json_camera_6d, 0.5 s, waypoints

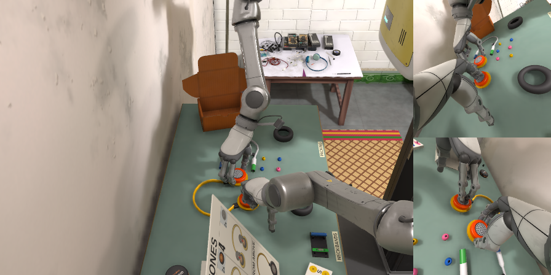R 92 108 1161, 7 75 66, -68 52 -52, 45, tips 14 20 134, 26 81 135, 6 81 135, -11 47 61. L 147 194 1044, 4 72 69, 47 60 -65, 104, tips 9 10 133, 26 -112 135, 7 -113 135, -11 -44 71. Camera 887, -6 -74 -67
{"right": {"position": [0.092, 0.108, 1.161], "rotation": [0.732, 0.408, -0.546, -0.678, 0.520, -0.520], "gripper": 0.045, "thumb": [0.014, 0.020, 0.134], "index": [0.026, 0.081, 0.135], "middle": [0.006, 0.081, 0.135], "ring": [-0.011, 0.047, 0.061]}, "left": {"position": [0.147, 0.194, 1.044], "rotation": [0.880, -0.349, 0.321, 0.473, 0.596, -0.649], "gripper": 0.104, "thumb": [0.009, 0.010, 0.133], "index": [0.026, -0.112, 0.135], "middle": [0.007, -0.113, 0.135], "ring": [-0.011, -0.044, 0.071]}}

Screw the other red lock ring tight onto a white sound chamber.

{"right": {"position": [0.092, 0.110, 1.160], "rotation": [-0.072, 0.665, -0.743, -0.995, 0.000, 0.096], "gripper": 0.031, "thumb": [0.016, 0.051, 0.125], "index": [0.024, 0.067, 0.132], "middle": [0.006, 0.069, 0.131], "ring": [-0.011, 0.047, 0.061]}, "left": {"position": [0.150, 0.202, 1.047], "rotation": [0.883, -0.350, 0.313, 0.465, 0.566, -0.680], "gripper": 0.102, "thumb": [0.009, 0.010, 0.133], "index": [0.025, -0.112, 0.135], "middle": [0.007, -0.105, 0.137], "ring": [-0.011, -0.044, 0.071]}}
